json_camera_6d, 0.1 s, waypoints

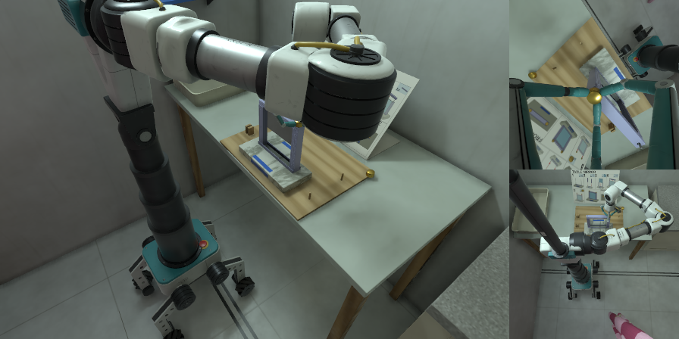R 127 -114 836, 2 72 69, -83 -37 42, 20, tips 0 -15 166, 14 9 167, -11 13 167. Base. Camera 1530, -2 -73 -69
{"arm": {"position": [0.127, -0.114, 0.836], "rotation": [-0.564, 0.579, -0.589, -0.825, -0.374, 0.423], "gripper": 0.020, "thumb": [0.000, -0.015, 0.166], "index": [0.014, 0.009, 0.167], "middle": [-0.011, 0.013, 0.167]}, "base": [0.000, 0.000, 0.000]}

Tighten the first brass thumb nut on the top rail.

{"arm": {"position": [0.127, -0.112, 0.835], "rotation": [-0.647, 0.536, -0.543, -0.762, -0.433, 0.481], "gripper": 0.006, "thumb": [0.000, -0.004, 0.160], "index": [-0.004, 0.004, 0.158], "middle": [0.001, -0.004, 0.156]}, "base": [0.000, 0.000, 0.000]}
